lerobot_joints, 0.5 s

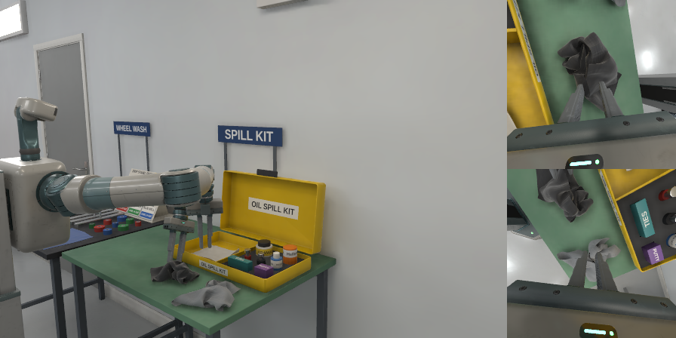R joints 120 74 -120 121 -84 85 -11, 470 -436 181, 0 0 -100, 82 -57 0, 18. L joints 74 -7 -85 71 97 -85 -16, 491 -216 59, -37 -19 -91, -93 7 36, 35. Torso joints 734. Base. Camera -503 -1559 697, 73 66 -16, 67 -74 -1
{"right_j1.pos": 119.8, "right_j2.pos": 74.3, "right_j3.pos": -119.7, "right_j4.pos": 120.9, "right_j5.pos": -83.9, "right_j6.pos": 85.2, "right_j7.pos": -10.8, "right_grip.pos": 14, "left_j1.pos": 74.5, "left_j2.pos": -6.6, "left_j3.pos": -85.1, "left_j4.pos": 71.3, "left_j5.pos": 97.0, "left_j6.pos": -85.1, "left_j7.pos": -15.8, "left_grip.pos": 27, "t1.pos": 734.3, "forward.pos": 0.0, "left.pos": 0.0, "turn_left.pos": 0.0}

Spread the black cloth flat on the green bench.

{"right_j1.pos": 119.8, "right_j2.pos": 74.3, "right_j3.pos": -119.8, "right_j4.pos": 120.9, "right_j5.pos": -83.9, "right_j6.pos": 85.1, "right_j7.pos": -10.8, "right_grip.pos": 14, "left_j1.pos": 73.8, "left_j2.pos": -6.5, "left_j3.pos": -85.5, "left_j4.pos": 72.3, "left_j5.pos": 96.4, "left_j6.pos": -84.4, "left_j7.pos": -15.1, "left_grip.pos": 27, "t1.pos": 734.3, "forward.pos": 0.0, "left.pos": 0.0, "turn_left.pos": 0.0}
